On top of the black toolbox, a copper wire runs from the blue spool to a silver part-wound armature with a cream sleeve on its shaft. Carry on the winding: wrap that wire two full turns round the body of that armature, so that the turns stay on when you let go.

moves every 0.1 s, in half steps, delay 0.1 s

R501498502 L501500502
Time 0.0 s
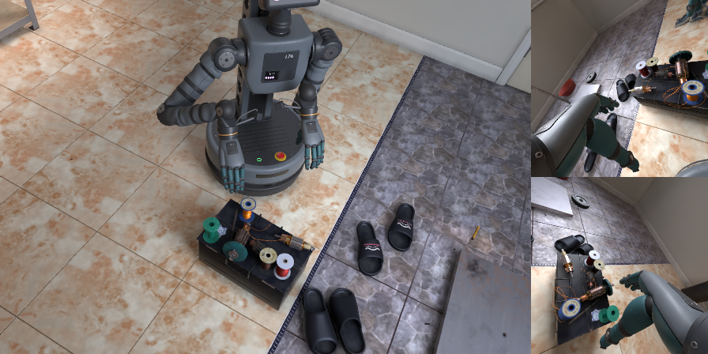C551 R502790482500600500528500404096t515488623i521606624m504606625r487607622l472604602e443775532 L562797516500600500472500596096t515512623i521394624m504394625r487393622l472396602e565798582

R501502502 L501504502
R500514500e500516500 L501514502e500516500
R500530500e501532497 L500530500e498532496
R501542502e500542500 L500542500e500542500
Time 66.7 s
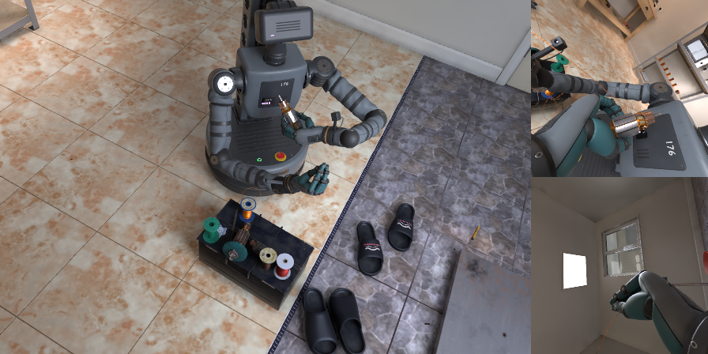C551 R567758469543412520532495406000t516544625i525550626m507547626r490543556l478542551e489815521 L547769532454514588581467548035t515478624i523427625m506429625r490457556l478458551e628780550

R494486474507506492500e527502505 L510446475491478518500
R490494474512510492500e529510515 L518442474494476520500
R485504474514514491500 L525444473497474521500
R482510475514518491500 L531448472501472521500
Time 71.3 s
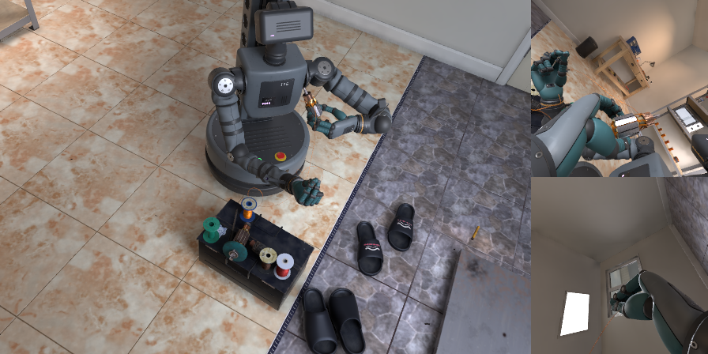C551 R560760455531406487502514401000t516544625i525550626m507547626r490543556l478542551e504819532 L561744514416494554555491583035t515478624i523427625m505430625r490457556l478458551e633783561

hold
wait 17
Lt503469490m501514495
hold
hold
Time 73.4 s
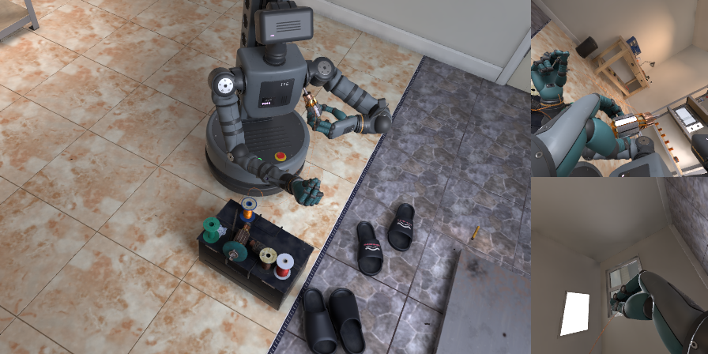C551 R560760455531406487502514401000t516544625i525550626m507547626r490543556l478542551e504819532 L561744514416494554555491583035t515478624i523427625m506430625r490457556l478458551e633783561

hold
hold
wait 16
R498498501e487496486
Re472492473
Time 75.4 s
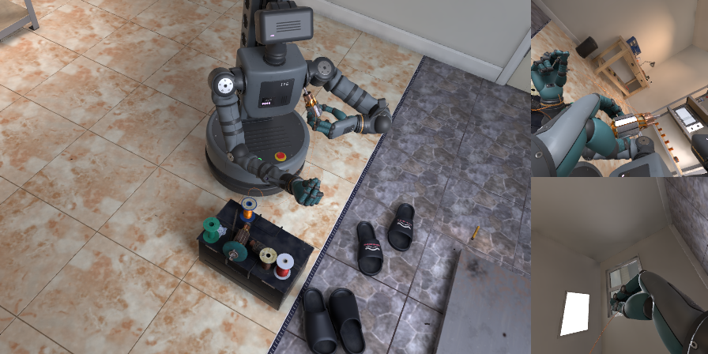C551 R560760455531406487502514401000t516544625i525550626m507547626r490543556l478542551e504819532 L561744514416494554555491583035t515478624i523427625m506429625r490457556l478458551e633783561

Re466490465
Re467486463
Re467482463
Re468478460
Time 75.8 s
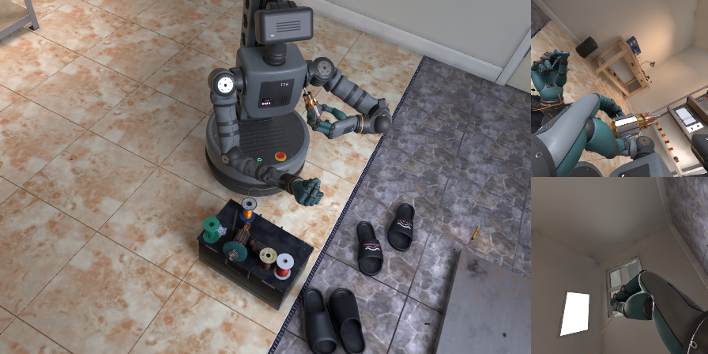C551 R560760455531406487502514401000t516544625i525550626m507547626r490543556l478542551e498818526 L561744514416494554555491583035t514478624i523427625m506429625r490457556l478458551e633783561

Re470474459
Re472470460
Re474466459
Re478462459
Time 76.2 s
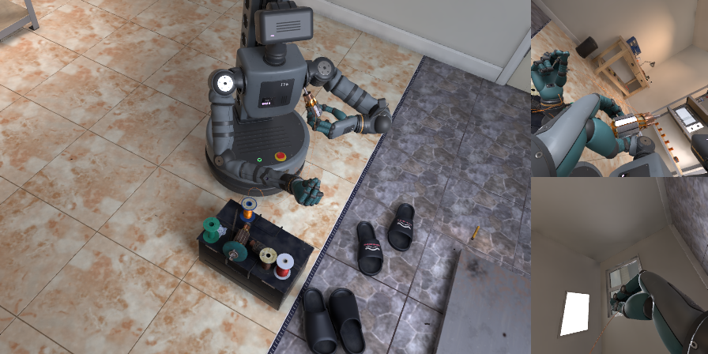C551 R560760455531406487502514401000t516544625i525550626m507547626r490543556l478542551e491812517 L561743514416494554555491583035t514478624i523427625m506429625r490457556l478458551e633783561

Re482460462
Re485458463
Re490456465
R493498499499502498500e492464475 L496494497499496503500
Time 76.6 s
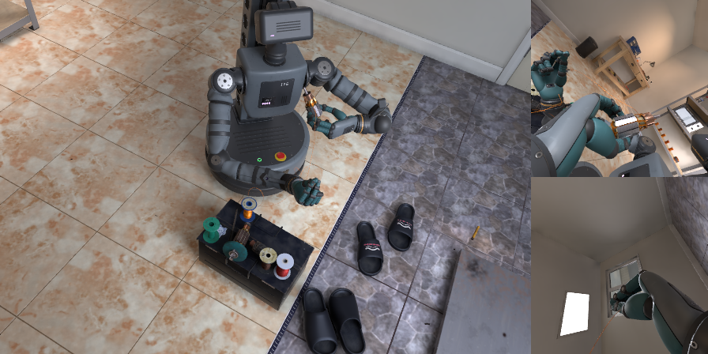C551 R560760455531406487502514401000t516544625i525550626m507547626r490543556l478542551e487804509 L561744514416494554555491583035t514478624i523427625m506429625r490457556l478458551e633783561

R480498492497508499500e494482487 L494490487499492507500
R473500486500514500500 L498484477501486511500
R473502484505520497500 L507478468502480514500
R473506486507524497500 L517476465503474516500e494520505
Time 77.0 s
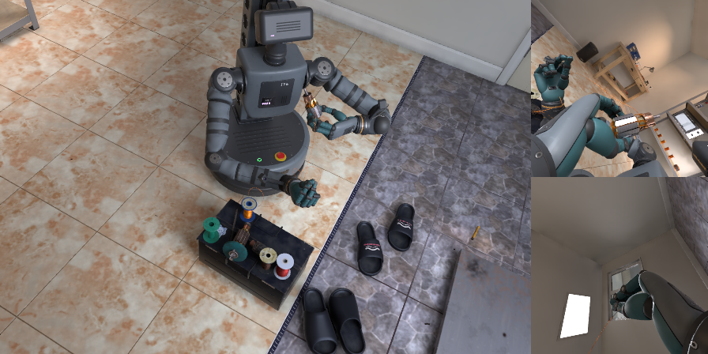C551 R556760453530406484494515401000t516544625i525550626m507547626r490543556l478542551e485800506 L561741510413489547548494587035t514478624i523427625m506429625r490457556l478458551e633784561

R477508489508528498500 L525480464503472516500
R479508492510530502500 L532484465503472512500
R480506494511530504500 L535486466506474508500
R480504496509528505500 L536490468508474507500t505469490i499518495
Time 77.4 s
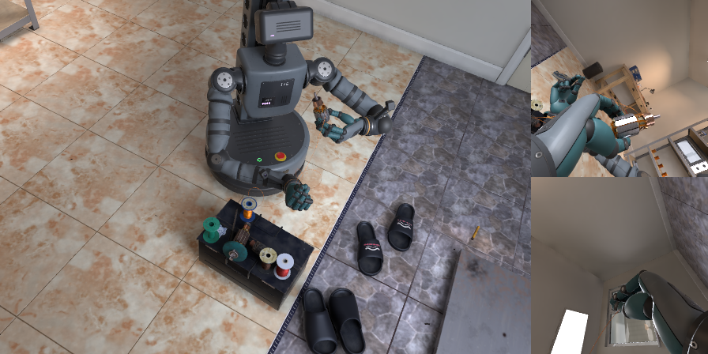C551 R551761450526407473476521405000t516544625i525550626m507547626r490543556l478542551e487801507 L566738502407480531532496595035t514478624i523427625m506429625r490457556l478458551e633786563

R481502498507528506500 L534494468507476506500
R482500500506528508500e513500498 L535496470507478506500
R483498501507528510500e513498498 L535498470509476505500
R485496505507528510500e512500501 L535498470509476505500
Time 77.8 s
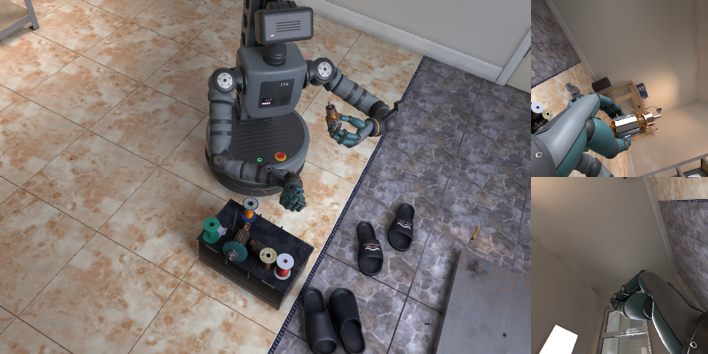C551 R547762449524411461455525414000t516544625i525550626m507547626r490543556l478542551e490803508 L574736494404474512515491598035t515478624i524428625m506430625r490457556l478458551e635785567

R487496506507528510500e513496498 L533498471509478505500
R489494505505524511500e509494496 L529500473509482505500
R492494506504518509500e507496497 L522500481508486503500
R494498507503512505500 L513500490505490502500
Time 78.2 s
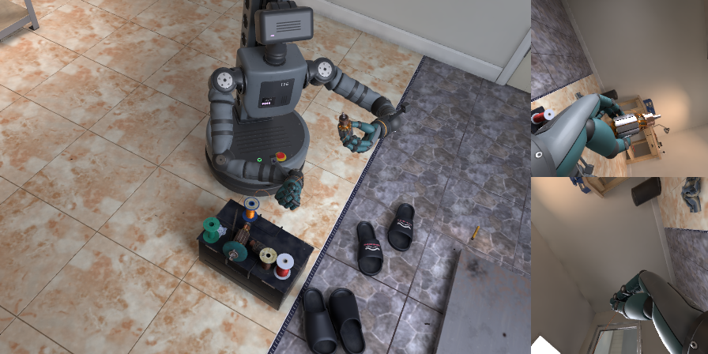C551 R545762449523415452436524427000t516544625i525550626m507547626r490543556l478542551e491802508 L582737487405470495500484599035t515478624i524428625m506430625r490457556l478458551e637782571

hold
R498498501 L500496500
hold
hold
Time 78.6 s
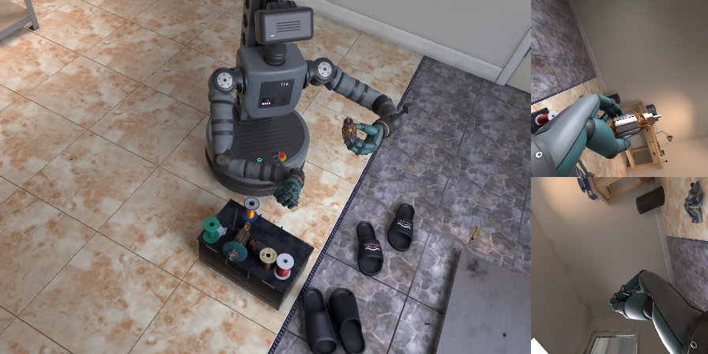C551 R544761450523417450432523431000t516544625i525550626m507547626r490543556l478542551e492802508 L584737485405470490496482598035t515478624i524428625m506430625r490457556l478458551e638781572

hold
Lt506468489m499514495
hold
hold
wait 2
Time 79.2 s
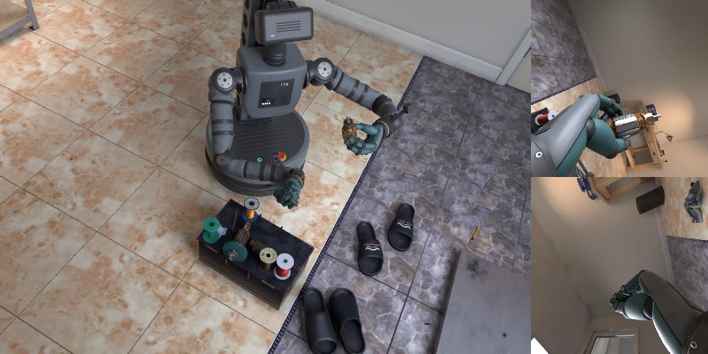C551 R544761450523417450432523431000t516544625i525550626m507547626r490543556l478542551e492802508 L584737485405470490496482598035t515478624i524427625m505430625r490457556l478458551e638781572

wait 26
Lt504469489i497519495
hold
hold
hold
hold
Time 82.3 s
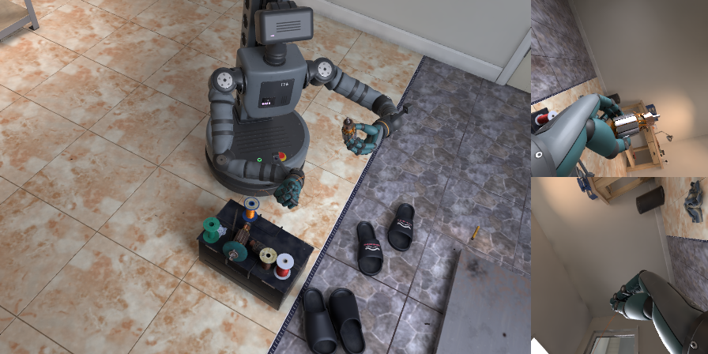C551 R544761450523417450432523431000t516544625i525550626m507547626r490543556l478542551e492802508 L584737485405470490496482598035t515478624i523427625m505430625r490457556l478458551e638781572

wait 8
R491498500502506499500 L498498492502498504500
R485496501504514503500 L500498480506496508500
R480494500507522506500 L500498467509494514500
R479492503510526506500 L503496459511490519500
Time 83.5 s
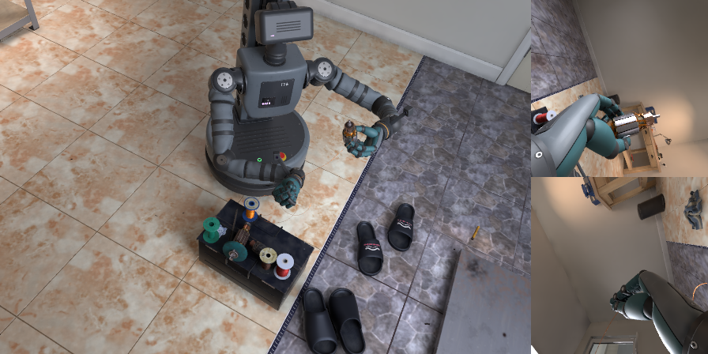C551 R542761449521418447427523436000t516544625i525550626m507547626r490543556l478542551e492802508 L584737482407466487495478598035t515478624i523427625m505430625r490457556l478458551e637782570

R481492507509528509500 L504496456514488520500
R483490510510528511500 L505496455513488518500
R483486510508528512500e506490495 L507502455511488515500
R484482512507526514500 L510508455510486513500
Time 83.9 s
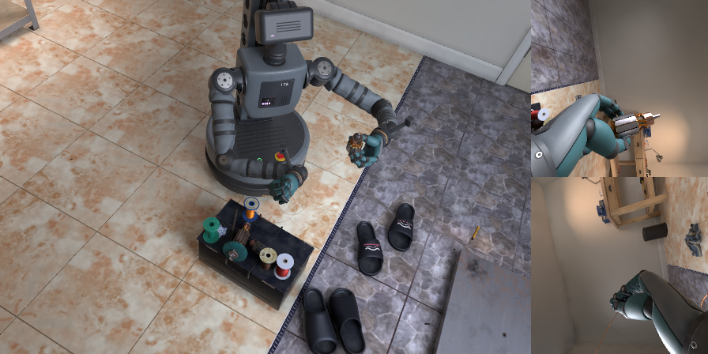C551 R538759450514424437413521455000t516544625i525550626m507547626r490543556l478542551e494802508 L586737471414455477491468594035t515478624i523427625m505430625r490457556l478458551e636781566

R484480512506526517500 L511512457511486508500t503469490m501514495
R483478515503526516500 L509514458511486504500
R486476518501526517500 L505514460512486503500
R489478519502524519500 L502514462512486501500
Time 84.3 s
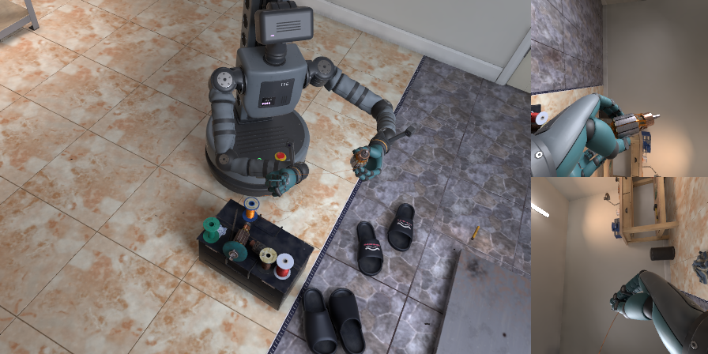C551 R535755453511428431404511474000t516544625i525550626m507547626r490543556l478542551e494800507 L588740461420452464484460590035t515478624i523427625m506430625r490457556l478458551e635779562

R489478519501524521500e496504502 L500514462512486497500
R491478518501522521500e495506503 L500514467513488494500
R493482514501516517500 L500512476510490493500e502458490
R494486510500510513500 L501508484506492495500e502464495
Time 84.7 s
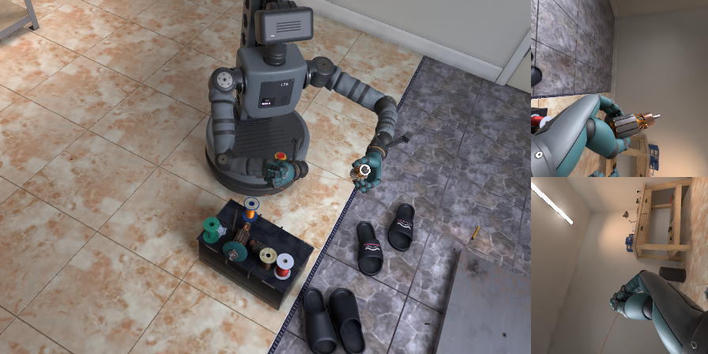C551 R533751456509431428400496491000t516544625i525550626m507547626r490543556l478542551e494800506 L588744453422458454476452584035t514478624i523427625m506430625r490457556l478458551e635771559

R495492504499506507500 L503502492503494496500
hold
hold
hold
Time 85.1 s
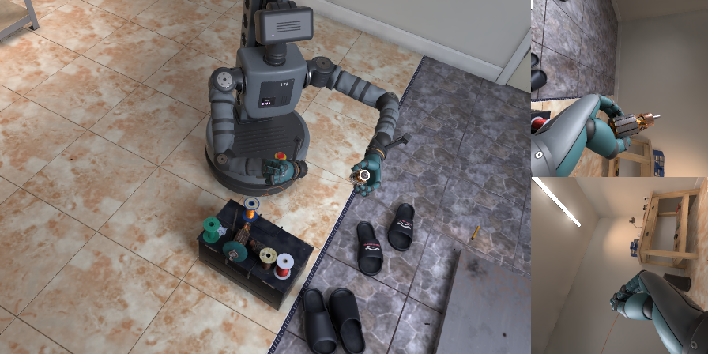C551 R533749457509432427400491496000t516544625i525550626m507547626r490543556l478542551e493799506 L588746451423460451473451583035t514478624i523428625m506430625r490457556l478458551e636766558

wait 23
Lt505468489
hold
hold
hold
R494500505
R490500507e493512508
R489502505e493518512
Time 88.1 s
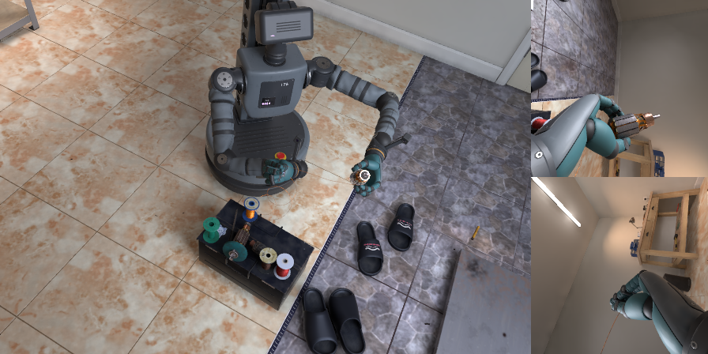C551 R533749457509432427400491496000t516544625i525550626m507547626r490543556l478542551e493799506 L588746451423460451473451583035t514478624i523427625m506430625r490457556l478458551e636766558

R491502504e494514510
R491502504e492510506
R491502504
L503496501
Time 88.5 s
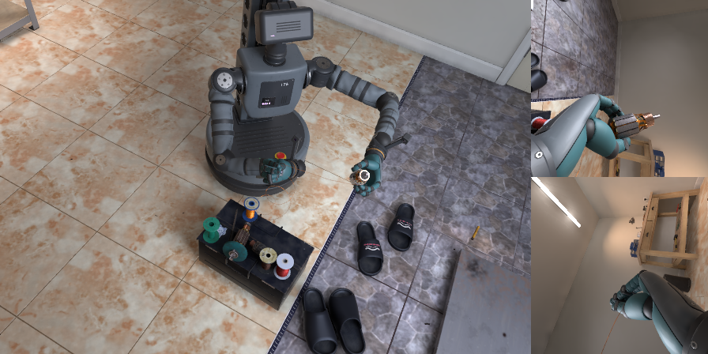C551 R531750458509432427400491496000t516544625i525549625m507547626r490543556l478542551e492802507 L588746451423460451473451583035t514478624i523427625m506430625r490457556l478458551e636766558

hold
hold
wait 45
R499494503499500507500 L505502496504498500500
R502488504498504514500e493504503 L506510488512498501500
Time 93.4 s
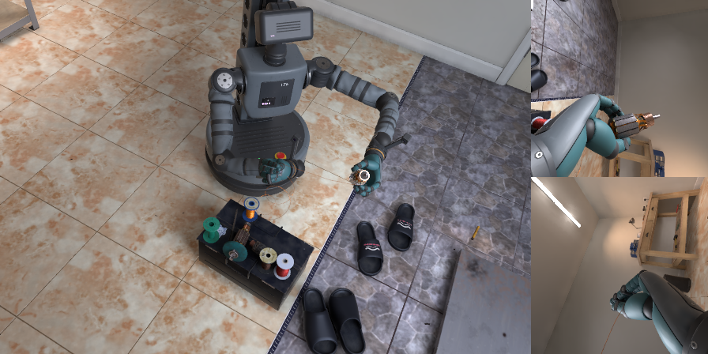C551 R531750458509432427400491496000t516544625i525549625m507547626r490543556l478542551e491802508 L588746451423460451473451583035t514478624i523427625m506430625r490457556l478458551e636766558

R502484504497510521500e492508506 L504518480519498502500
R501482506498516528500 L502526477524498500500
R501482506498518529500 L496528478525498497500
R500484509498518529500 L493526481523498493500
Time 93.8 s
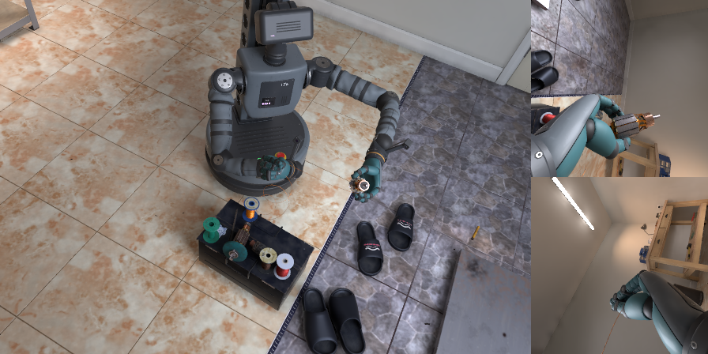C551 R532746459513433427404473507000t516544625i525549625m507547626r490543556l478542551e489802507 L588751446423468445473438574035t515478624i523427625m506430625r490457556l478458551e634762555

R503484512500518529500 L490528483521496488500
R509484514500518529500 L489530485521494483500
R514486515498516529500 L485530487520494477500
R517486516499514531500 L485530487518494474500
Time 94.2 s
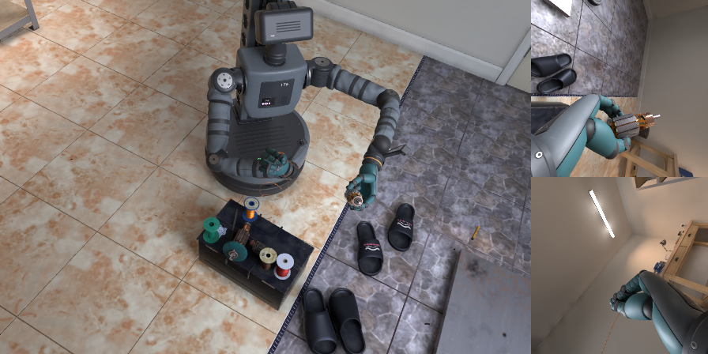C551 R534743460516436425414453521000t516544625i525549625m507547626r490543556l478542551e485801507 L585759443422484439466430562035t515478624i523427625m506430625r490457556l478458551e631756551

R516486515499512531500 L483530492517494470500
R512488512500510529500 L483528497515496466500
R511488510501508526500e475488494 L485526501512496465500
R512488507502506523500 L486526504510498464500e482474486
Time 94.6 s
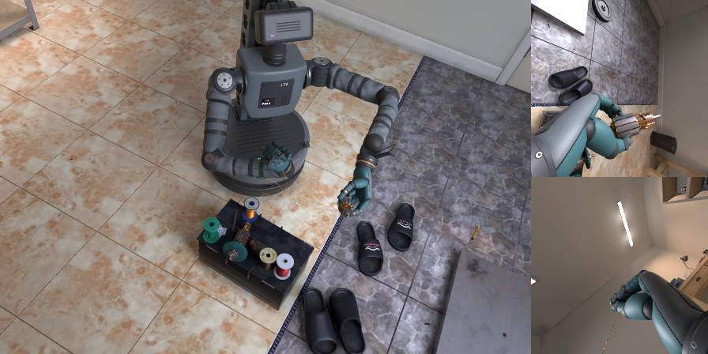C551 R537741462521440423427438528000t516544625i525549625m507547626r490543556l478542551e482800506 L582765441423506437451432554035t515478624i523427625m506430625r490457556l478458551e629751547

R512490506502504523500 L486526509507500463500e483474488
R512492506502502523500 L485526511507500463500e480474485
R512492506503500521500 L485526514508502465500
R511490504505498520500 L485526516508504465500
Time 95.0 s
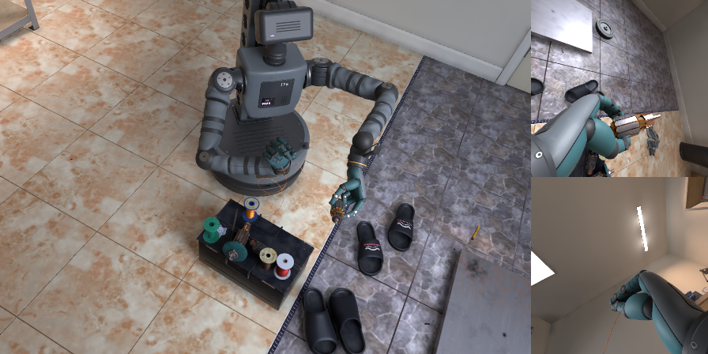C551 R540740463527446421441426531000t516544625i525549625m507547626r490543556l478542551e477797505 L578772442427530438434443550035t515478624i523427625m506430625r490457556l478458551e625745545

R510490502505496520500 L487526519507506463500
R512492501504494518500 L489524523507508463500
R512492501504492518500 L488524526505510464500
R513494500504492518500 L486524527506512466500
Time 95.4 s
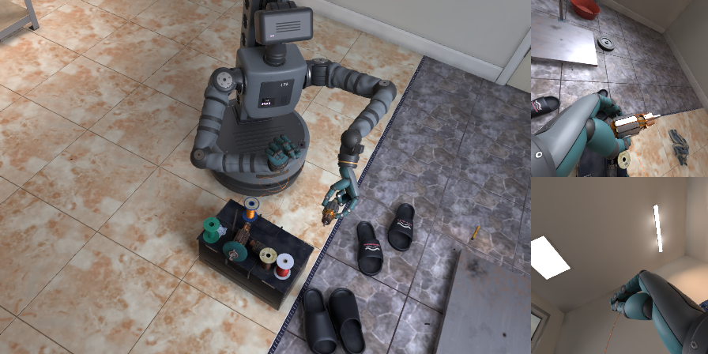C551 R542739463535452420451417528000t516544625i525549625m507547626r490543556l478542551e473795505 L575778446435551444424459550035t515478624i523427625m506430625r490457556l478458551e622741543

R513494500506490517500 L487522528506514466500
R515496499506486517500 L490520529505516469500e489484496
R515496499507484514500 L490516531506518471500
R516496501506482513500 L490514531504520471500
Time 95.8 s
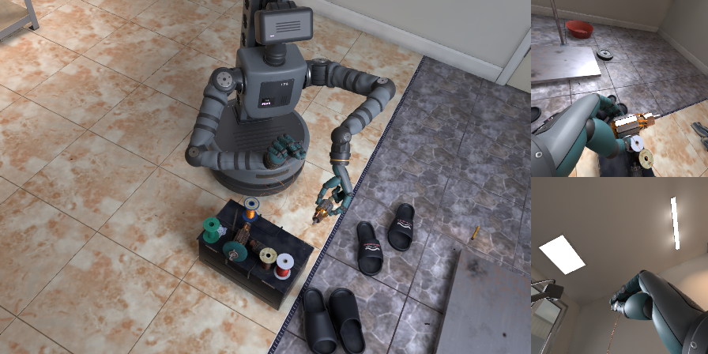C551 R546738462546460421461411522000t516544625i525549625m507547626r490543556l478542551e468793504 L573784452444568452422475557035t515478624i523427625m506430625r490457556l478458551e620738542

R514498502505484511500 L492510526503518479500
R510500502506488508500 L495508518502514486500
L496504511
L499500503501502497500
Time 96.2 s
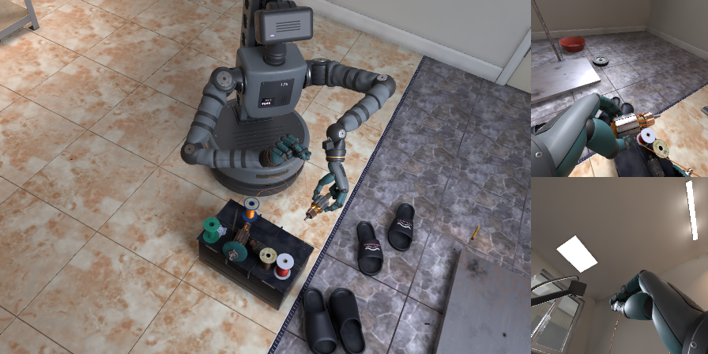C551 R549739463557468425466407514000t516544625i525549625m507547626r490543556l478542551e465790504 L571787458451578462426486566035t516478624i523427625m506430625r490457556l478458551e620736543

R499496503500498500500
hold
Lt502468489i499518495m499513495
hold
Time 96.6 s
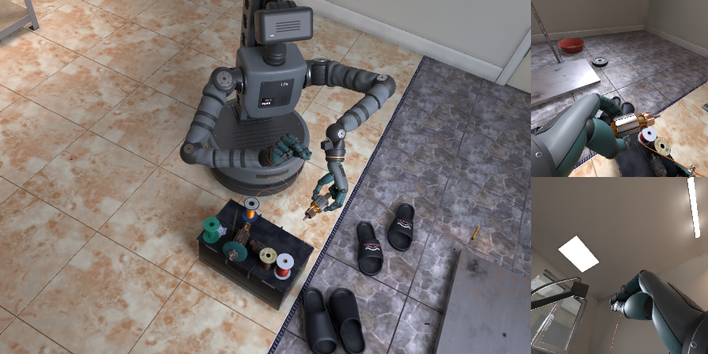C551 R549739463558468426466407514000t516544625i525549625m507547626r490543556l478542551e465790504 L571787458451579463427486567035t516478624i523427625m506430625r490457556l478458551e620736543

hold
hold
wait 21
Lt501468490m501513496
hold
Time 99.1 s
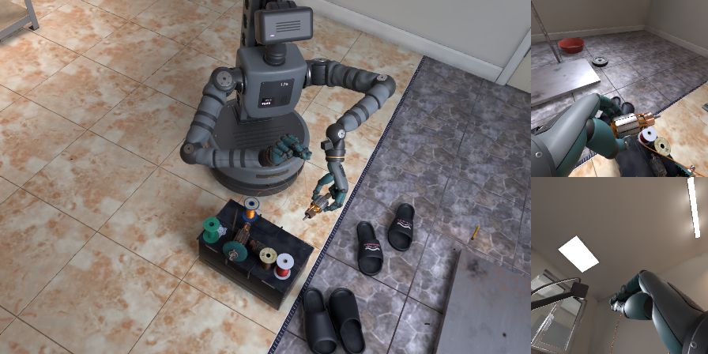C551 R549739463558468425466407514000t516544625i525549625m507547626r490543556l478542551e465790504 L571787458451579463427486567035t515478624i524428625m505430625r490457556l478458551e620736543

hold
hold
Lt504468489
hold
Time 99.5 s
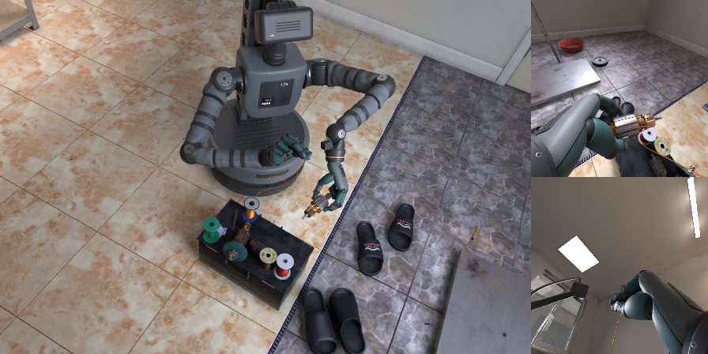C551 R549739463558468425466407514000t516544625i525549625m507547626r490543556l478542551e465790504 L571787458451579463427486567035t513478624i524428625m506430625r490457556l478458551e620736543

hold
hold
Lt505468490
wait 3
Lt504465488i497519495m499517493
hold
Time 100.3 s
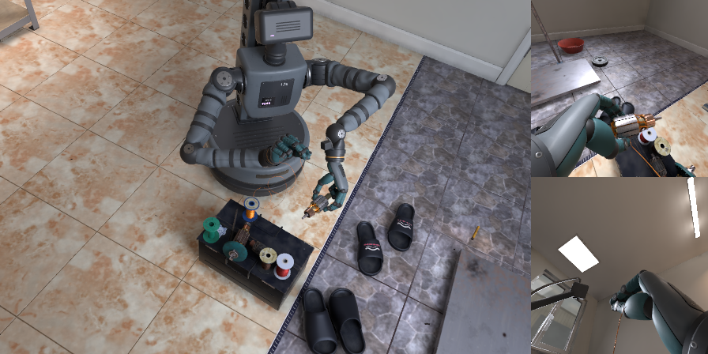C551 R549738463558468426466407514000t516544625i525549625m507547626r490543556l478542551e465790504 L571787458451579463427486567035t513478624i524428625m507430626r490457556l478458551e620736543

L499496503
hold
hold
hold
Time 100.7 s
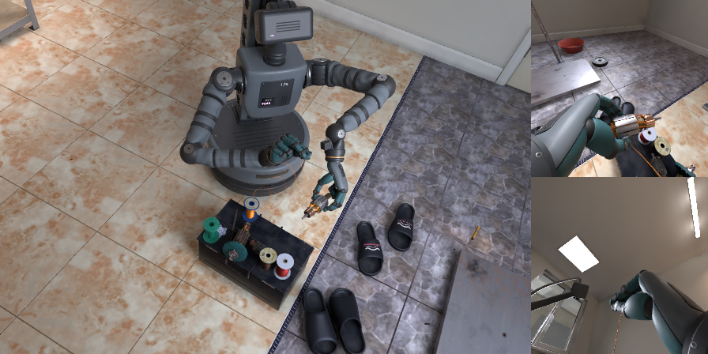C551 R549738463559468426466407514000t516544625i525549625m507547626r490543556l478542551e465790504 L571787458451579463427486567035t513478624i524428625m506430625r490457556l478458551e620736543

hold
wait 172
R500500500503496501500 L503500505502502499500
R502502499507492501500 L503502512504506498500
R501502497511486499500 L505506520508508498500
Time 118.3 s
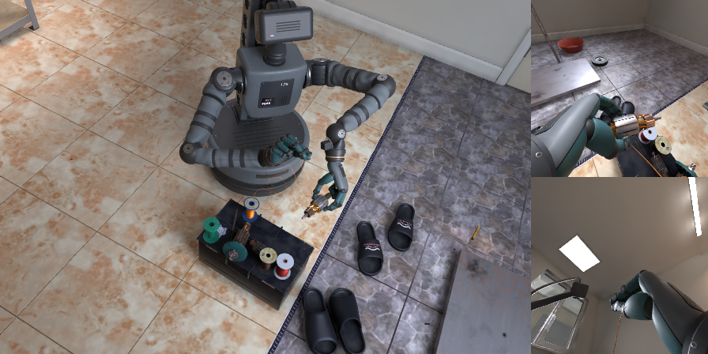C551 R550739463560469426467406512000t516544625i525549625m507547626r490543556l478542551e465790504 L571788459451580464428486568035t513478624i524428625m506430625r490457556l478458551e620736543

R501502497513482498500 L508508525511510499500
R501500497513480500500 L512506530511514499500
R500500500513480500500 L512506530510516498500
R502500504513480498500e483488501 L510504531510516498500
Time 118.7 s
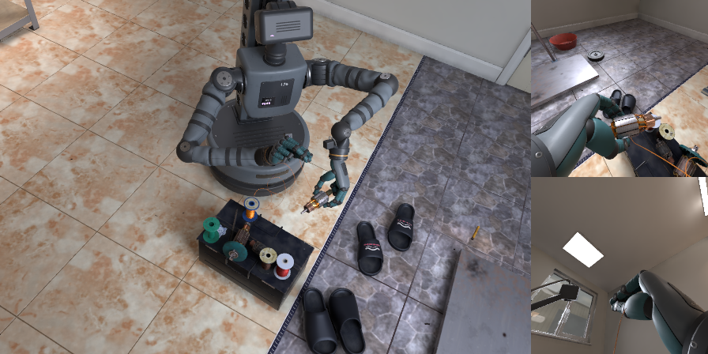C551 R550740462570476432465406498000t516544625i525549625m507547626r490543556l478542551e462789505 L573790465449582475434481573035t513478624i524428625m506430625r490457556l478458551e623737546

R504502505513478498500 L506506532512516497500
R508500507513478500500 L500506533510516498500
R509500509513480500500 L497506530510518498500
R508500507511484499500 L497504526507516497500e503498505
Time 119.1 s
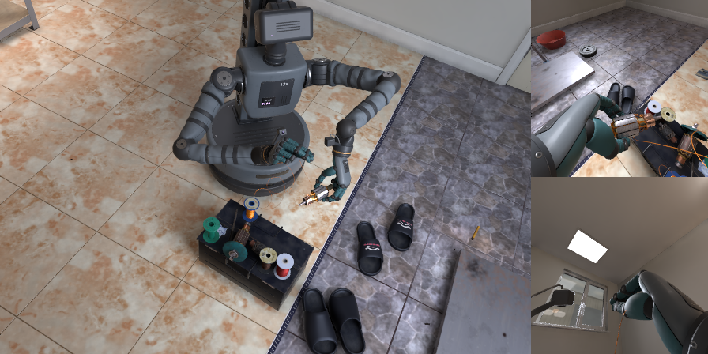C551 R552741463579481442466407484000t516544625i525549625m507547626r490543556l478542551e459787505 L573792472448585488443476579035t513478624i524428625m506430625r490457556l478458551e626738550

R504500505507488501500 L498502519505512497500
R502498504 L499500512
hold
hold
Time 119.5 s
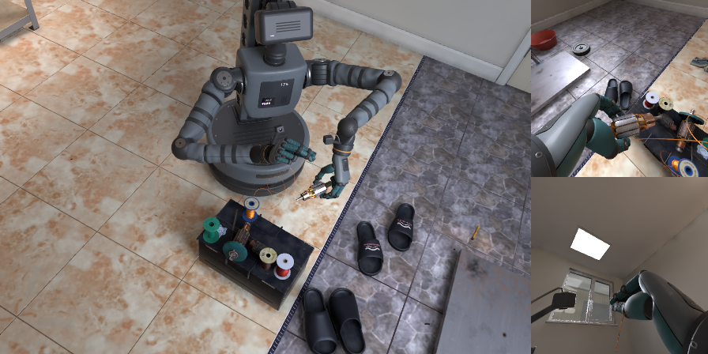C551 R554741464583483447467408478000t516544625i525549625m507547626r490543556l478542551e458786505 L573792476449586495449474582035t514478624i524428625m506430625r490457556l478458551e627737551

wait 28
Lt503465488
hold
hold
hold
hold
hold
hold
hold
hold
hold
hold
hold
hold
hold
hold
hold
hold
hold
R503502501505494502500 L496500511504506498500
R506506504509488505500 L491502522507514497500
